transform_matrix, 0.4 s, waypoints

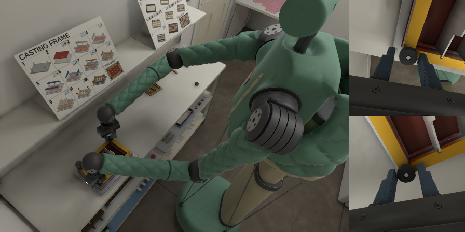R 736 117 895, 0 -1 -100, 49 87 0, 35. L 667 370 898, 0 0 -100, -26 -97 0, 39. Base. Camera 308 741 2027, 10 -62 -78, -95 -29 12
right matrix: -0.870 0.494 0.000 0.736 0.494 0.870 -0.006 0.117 -0.003 -0.005 -1.000 0.895; gripper: 0.035
left matrix: 0.965 -0.262 -0.002 0.667 -0.262 -0.965 -0.004 0.370 -0.001 0.005 -1.000 0.898; gripper: 0.039
base: 0.000 0.000 0.000

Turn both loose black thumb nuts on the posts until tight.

right matrix: -0.895 0.446 0.000 0.736 0.446 0.895 -0.003 0.116 -0.001 -0.003 -1.000 0.896; gripper: 0.029
left matrix: 0.982 -0.187 -0.005 0.668 -0.187 -0.982 0.002 0.370 -0.005 -0.001 -1.000 0.898; gripper: 0.031
